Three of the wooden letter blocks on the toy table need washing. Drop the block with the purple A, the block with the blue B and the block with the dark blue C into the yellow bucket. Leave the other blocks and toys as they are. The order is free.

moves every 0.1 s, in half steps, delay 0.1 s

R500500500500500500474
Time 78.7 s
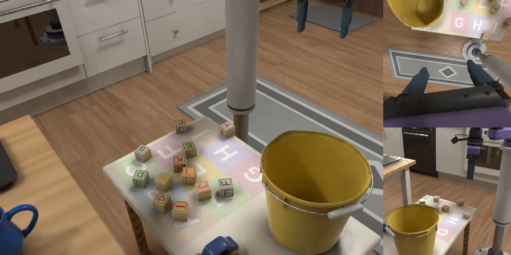C538 R572594459501600494418504558094e551480491

R500502500497500495500
R501506498493502490500
R501512496486504483500
R501516496481504478500
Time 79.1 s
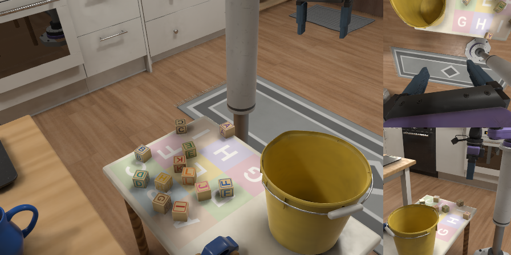C538 R572596459508599488420514558068e549480491

R500520494477504481500
R496524491472508483500e500516492
R492530491470510487500e514526487
R485534495469512493500e533536480
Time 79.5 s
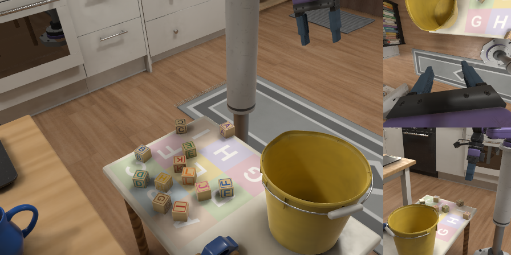C538 R572600458519594470426534558068e548482490

R478540498468514501500e552548480
R468548501469516507500e565564484
R462554508471516514500e575580493
R459560513473516519500e580592505
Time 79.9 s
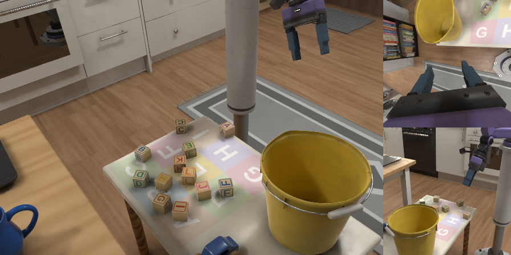C538 R565612458510583445430545556068e563497486

R453568519477516522500e576604518
R447574526481516523500e568614530
R445576532485514523500e566618532
R444578536489514522500e562620531
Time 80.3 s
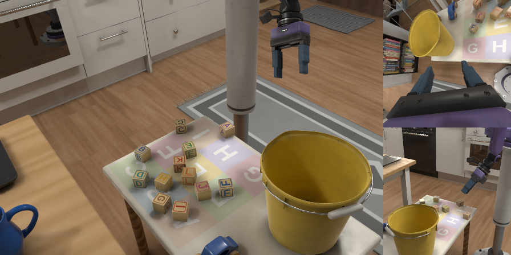C538 R553628464489573433429542557068e579522491

R443580537496516520500
R443580539502516515500
R442578541507514512500
R441578543509514511500
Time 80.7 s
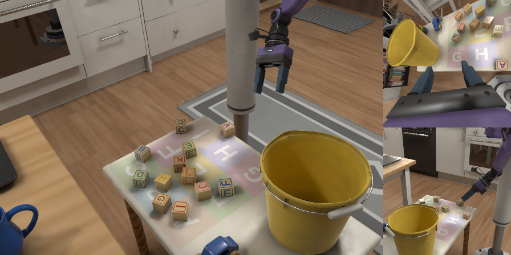C538 R540646472472571435432533565068e587547498

R445578546514516510500
R446580549519516508500e485566508
R447580553524516505500
R450580556528516504500
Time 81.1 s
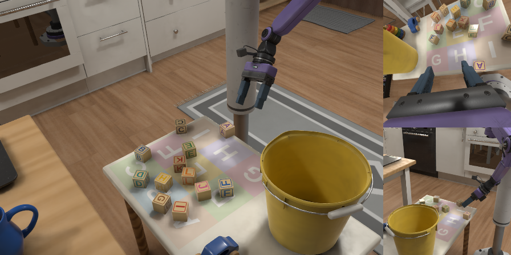C538 R529662482462575446437522575068e587561501

R455574554529516502500
R461566549527514500500
R470554539523510499500
R477540529518508497500
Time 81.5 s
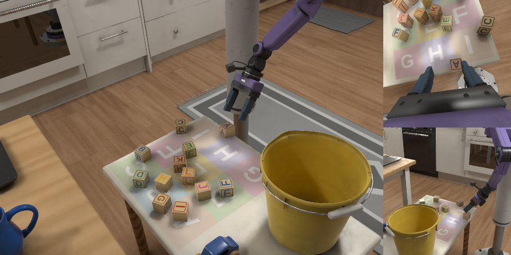C538 R520678493456583467446505584068e580573498

R487524517511506499500
hold
hold
R500500500
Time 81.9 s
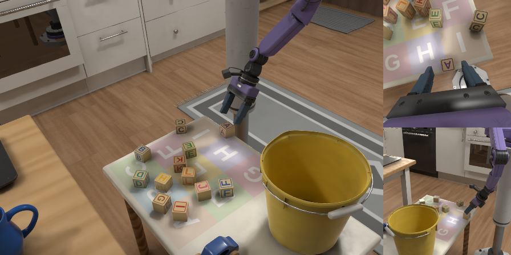C538 R517682496455585473449500586068e576577495

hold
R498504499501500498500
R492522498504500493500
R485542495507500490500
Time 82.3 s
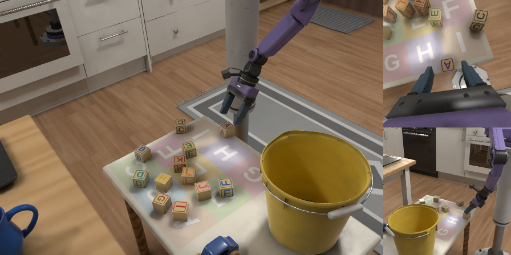C538 R517684496458587475449500586068e572578492

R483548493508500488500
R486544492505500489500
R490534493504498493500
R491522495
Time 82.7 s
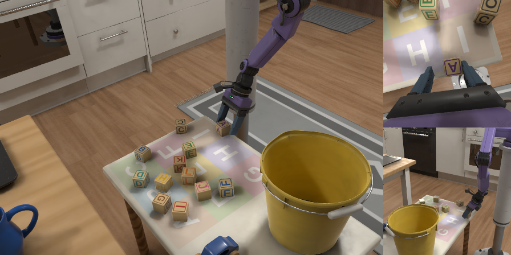C538 R513693495464591479449500586068e560582485

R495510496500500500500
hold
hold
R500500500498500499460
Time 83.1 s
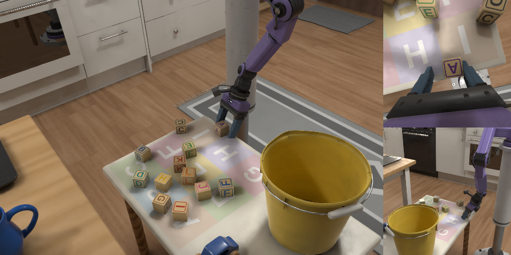C538 R513695494464591479449499586068e555584483

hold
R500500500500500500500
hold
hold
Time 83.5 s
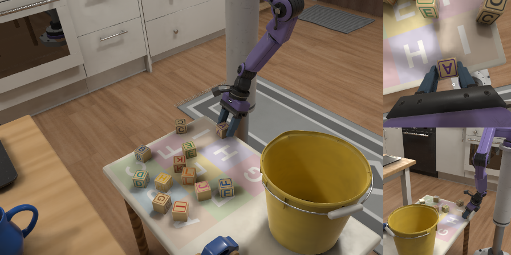C538 R513695494464591478449500586039e555584483

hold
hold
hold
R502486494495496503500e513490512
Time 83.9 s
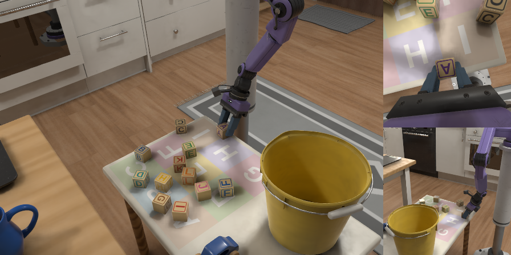C538 R513695494464591478449500586039e555584483

R504470487490492507500
R505454476485488510500
R508438467480484511500
R514422458476480510500
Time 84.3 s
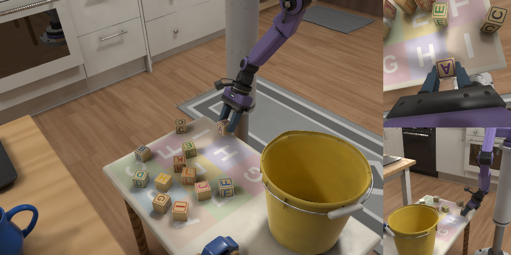C538 R513687490461586468442505582039e561581486

R518414451474478509500
R523410444477478508500
R528412441479478508500e516438488
R529416438481480507500
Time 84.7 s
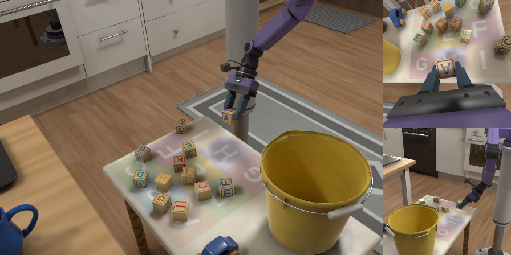C538 R519666477464576445428514568039e571567486

R529420431482480505500
R530424427484480504500
R531428424486480504500
R532434420487480502500
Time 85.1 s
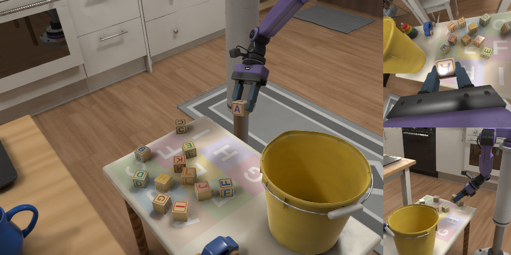C538 R525650464470568434419518556039e569556480

R531438417487480500500
R531444415489480501500
R534450414490480499500e447438476
R539454409490478499500e447446482
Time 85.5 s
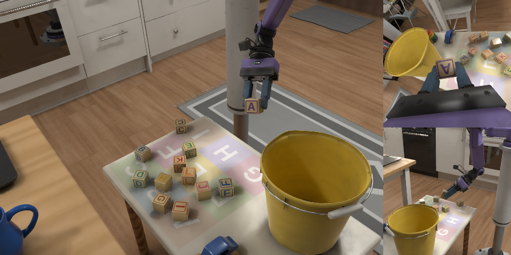C538 R531637445480562424411521541039e559540471

R540462407492478500500
R542470408492478498500
R544478409494476498500
R544492407496472499500
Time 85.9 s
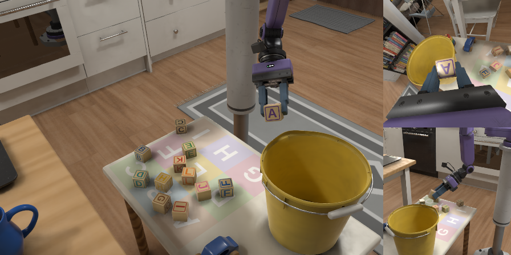C538 R540629424494558418406524524039e548530466

R546504407498470499500
R546522414502470501500
R548538420504468501500
R543548431504470501500
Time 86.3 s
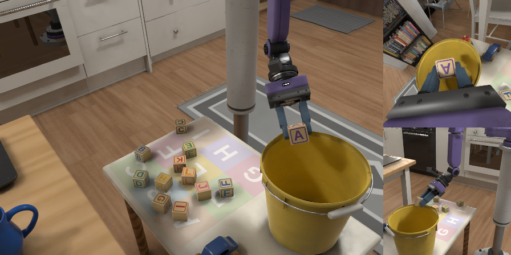C538 R552633402515558420403523499039e539534460

R535552444504472501500
R526542462502480501500
R517530476500488500500
R509516490500492500500
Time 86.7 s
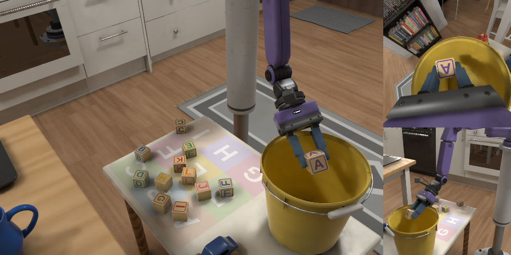C538 R557642392527558423404523484039e536545457

R502506499
hold
hold
R500500500502502501529
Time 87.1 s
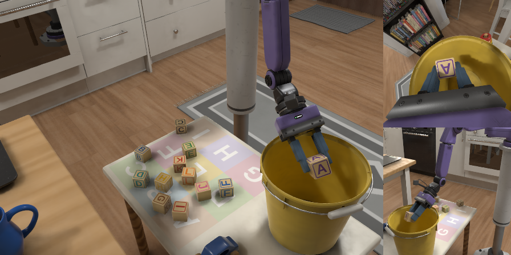C538 R558642391528558424404523482039e535545457

hold
R500500500500500500500
hold
hold
